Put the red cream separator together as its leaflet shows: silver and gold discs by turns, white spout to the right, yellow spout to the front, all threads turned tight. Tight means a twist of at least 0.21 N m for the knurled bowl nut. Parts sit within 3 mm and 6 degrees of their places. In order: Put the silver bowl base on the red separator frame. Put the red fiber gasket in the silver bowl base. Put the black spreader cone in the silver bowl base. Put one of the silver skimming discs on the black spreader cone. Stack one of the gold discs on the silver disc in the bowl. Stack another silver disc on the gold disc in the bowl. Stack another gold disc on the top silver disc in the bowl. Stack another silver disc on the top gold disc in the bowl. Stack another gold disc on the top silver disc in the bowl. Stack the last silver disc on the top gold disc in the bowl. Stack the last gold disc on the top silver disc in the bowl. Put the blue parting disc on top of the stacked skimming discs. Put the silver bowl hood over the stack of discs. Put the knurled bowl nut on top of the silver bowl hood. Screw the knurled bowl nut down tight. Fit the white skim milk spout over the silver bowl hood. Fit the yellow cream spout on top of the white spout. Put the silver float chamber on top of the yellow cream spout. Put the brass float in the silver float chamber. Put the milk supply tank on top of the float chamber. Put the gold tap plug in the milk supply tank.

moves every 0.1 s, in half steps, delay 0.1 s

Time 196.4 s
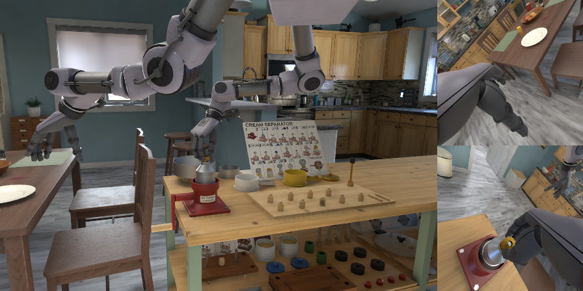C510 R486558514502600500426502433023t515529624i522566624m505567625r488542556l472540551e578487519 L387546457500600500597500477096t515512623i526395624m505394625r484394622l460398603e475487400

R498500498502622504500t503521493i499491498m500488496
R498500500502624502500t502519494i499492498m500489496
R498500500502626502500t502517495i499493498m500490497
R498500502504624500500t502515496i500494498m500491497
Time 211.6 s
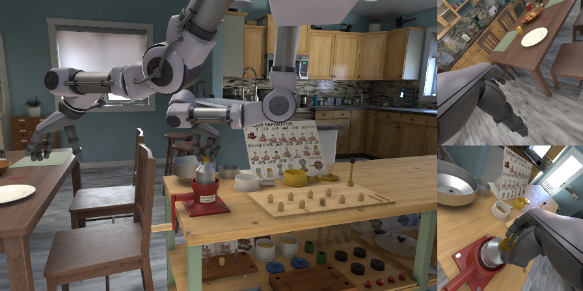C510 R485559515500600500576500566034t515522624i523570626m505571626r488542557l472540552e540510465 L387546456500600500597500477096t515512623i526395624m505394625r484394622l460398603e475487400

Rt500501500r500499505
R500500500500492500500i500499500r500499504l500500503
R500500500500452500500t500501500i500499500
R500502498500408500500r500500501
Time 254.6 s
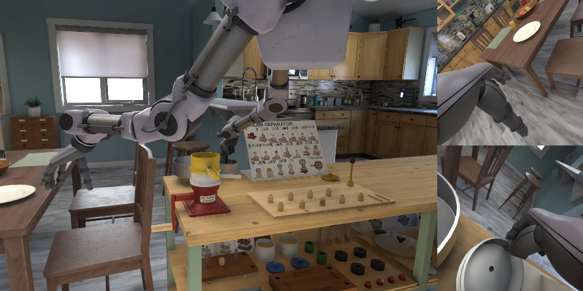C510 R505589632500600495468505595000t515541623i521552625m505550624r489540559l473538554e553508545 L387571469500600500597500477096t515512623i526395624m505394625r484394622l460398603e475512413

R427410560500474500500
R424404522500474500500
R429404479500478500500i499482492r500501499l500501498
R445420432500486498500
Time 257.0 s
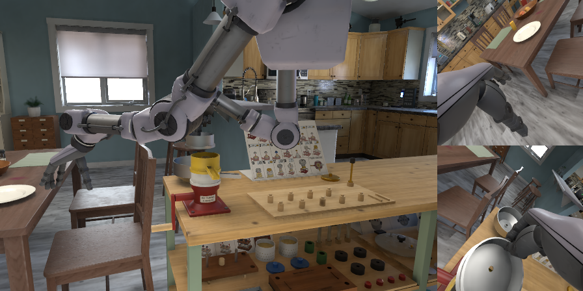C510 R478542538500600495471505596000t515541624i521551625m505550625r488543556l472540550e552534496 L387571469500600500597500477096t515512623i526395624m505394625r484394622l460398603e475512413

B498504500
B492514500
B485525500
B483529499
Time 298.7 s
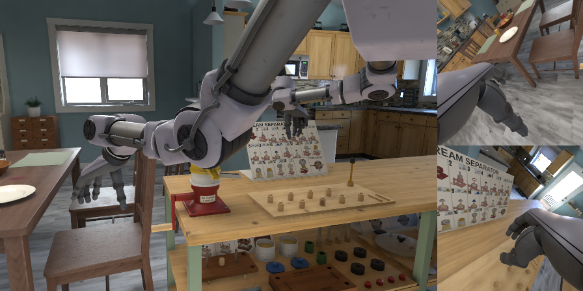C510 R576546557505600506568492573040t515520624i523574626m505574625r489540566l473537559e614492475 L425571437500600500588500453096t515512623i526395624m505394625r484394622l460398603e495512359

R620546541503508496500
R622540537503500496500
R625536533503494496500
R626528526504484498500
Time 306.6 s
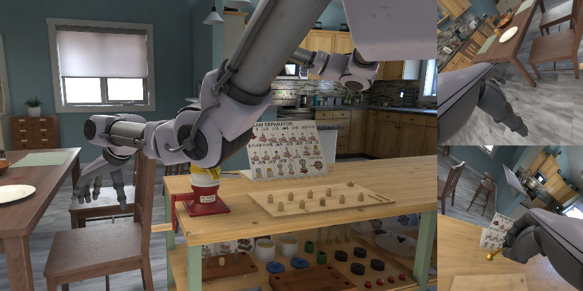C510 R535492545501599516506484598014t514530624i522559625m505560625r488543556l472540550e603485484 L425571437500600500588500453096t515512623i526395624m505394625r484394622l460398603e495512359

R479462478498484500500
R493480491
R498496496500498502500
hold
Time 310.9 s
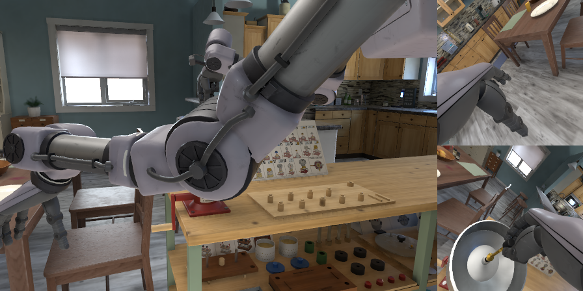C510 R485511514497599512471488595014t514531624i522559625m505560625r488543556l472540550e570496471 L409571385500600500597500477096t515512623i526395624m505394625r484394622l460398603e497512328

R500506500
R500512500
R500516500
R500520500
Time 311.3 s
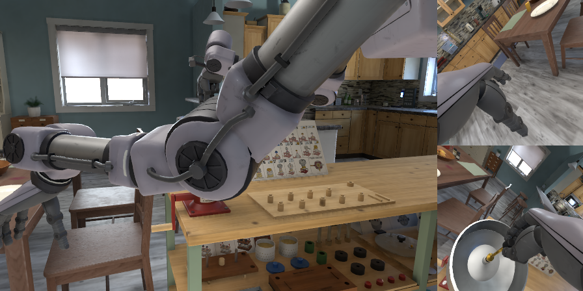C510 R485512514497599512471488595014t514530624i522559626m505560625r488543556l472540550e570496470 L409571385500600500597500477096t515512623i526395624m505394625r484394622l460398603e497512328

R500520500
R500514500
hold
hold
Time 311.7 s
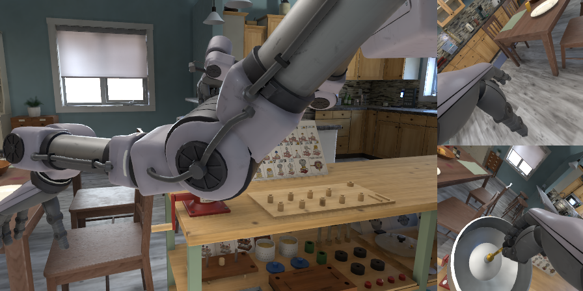C510 R485516514497599512471488595014t514530624i522559626m505560625r488543556l472540550e571499469 L409571385500600500597500477096t515512623i526395624m505394625r484394622l460398603e497512328

hold
Rt501509498i500494498m500497499
Rt500499500i500499500m500499500
Ri500501500m500501500
Ri500501500
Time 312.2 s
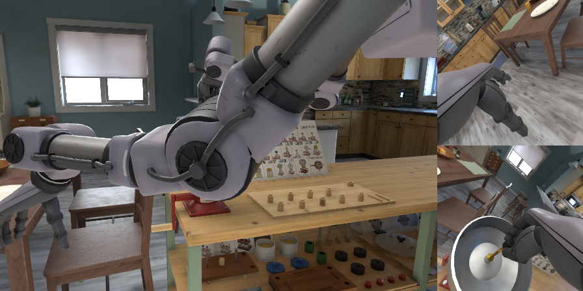C510 R485516514497599512471488595016t514529625i522559626m505560625r488543556l472540550e571499469 L409571385500600500597500477096t515512623i526395624m505394625r484394622l460398603e497512328

Rt500500499i500501500m500502500
Ri500501500
Rt500496500i501505500m500505500r500500501
Rt501493500i501510499m500508500r500498505l500499504
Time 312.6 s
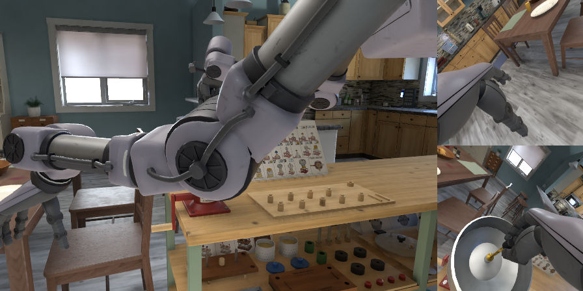C510 R485516514497599512471488595019t514528624i522561626m505562625r488543556l472540550e571499469 L409571385500600500597500477096t515512623i526395624m505394625r484394622l460398603e497512328

Rt501492500i501511499m500509500r500499505l501498506
Rt501496500i501507500r500499505l501498506
Rr500499506l500499505
hold
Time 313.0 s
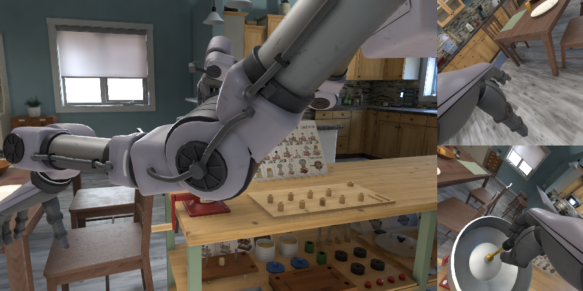C510 R485516514497599512471488595036t515521624i523572625m505571625r488541561l473538556e571499469 L409571385500600500597500477096t515512623i526395624m505394625r484394622l460398603e497512328

Rm500501500l500500502
hold
Rr500500501
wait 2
R500470500
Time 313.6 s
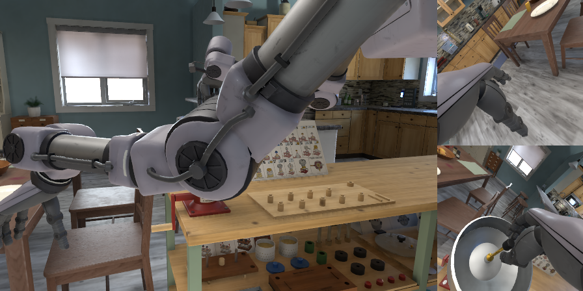C510 R485516514497599512471488595037t515521624i523572626m505572625r489540566l473538559e571499469 L409571385500600500597500477096t515512623i526395624m505394625r484394622l460398603e497512328

R498440496t500498500i500502500m500502500
R477434479t500495500i501505500m500505500
R454454453t500492500i501509500m500509500
R430478424t500490500i501510500m500510500
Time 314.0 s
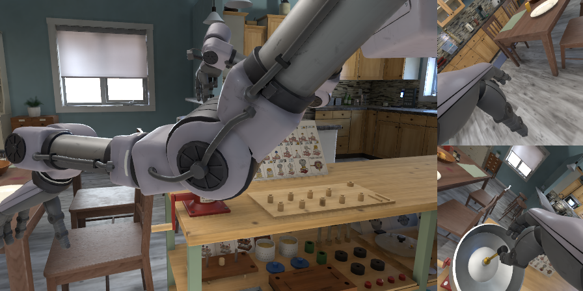C510 R482506512497599512471487595043t515518624i523576626m505576625r489540566l473538559e566497470 L410571386500600500597500477096t515512623i526395624m505394625r484394622l460398603e497512328

R418490410t500489500i501511500m500511500
R411498402t500491500i501508500m500509500
R413500404t500494500
R434506428m500502500
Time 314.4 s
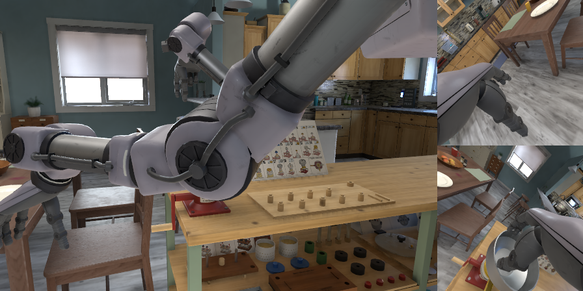C510 R466504494497599512471488595067t515506624i524588626m505588625r489540566l473538559e535512447 L409571385500600500597500477096t515512623i526395624m505394625r484394622l460398603e497512328

R458510451
R479508476
R493504491
hold
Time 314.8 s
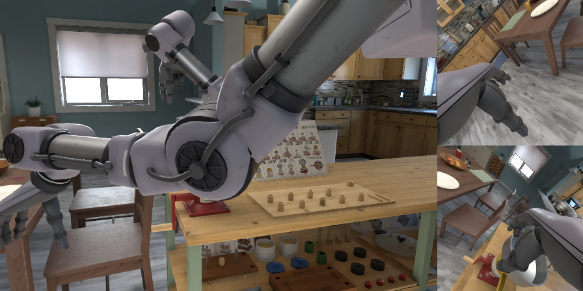C510 R458505485497599512471488595070t515504624i524589626m505589625r489540566l473538559e522514432 L409571385500600500597500477096t515512623i526395624m505394625r484394622l460398603e497512328

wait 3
R500500502
hold
R500500502
hold
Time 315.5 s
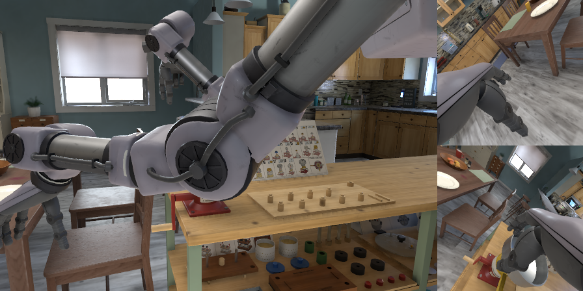C510 R458505485497599512471488595070t515504624i524589626m505589625r489540566l473538559e522514432 L409571385500600500597500477096t515512623i526395624m505394625r484394622l460398603e497512328

hold
hold
hold
hold
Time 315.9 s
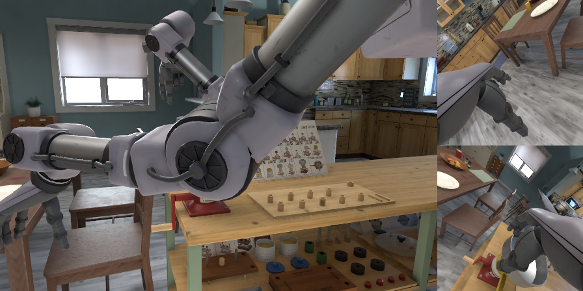C510 R458505485497599512471488595070t515504624i524589626m505589625r489540566l473538559e522514432 L409571385500600500597500477096t515512623i526395624m505394625r484394622l460398603e497512328

hold
hold
hold
hold
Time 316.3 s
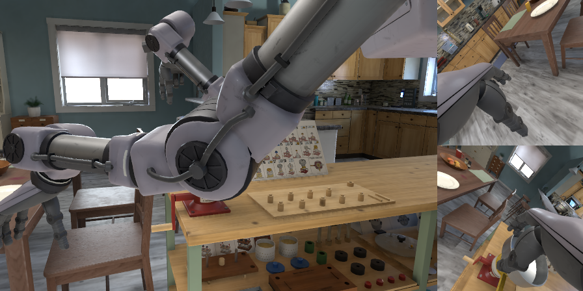C510 R458505485497599512471488595070t515504624i524589626m505589625r489540566l473538559e522514432 L409571385500600500597500477096t515512623i526395624m505394625r484394622l460398603e497512328

done
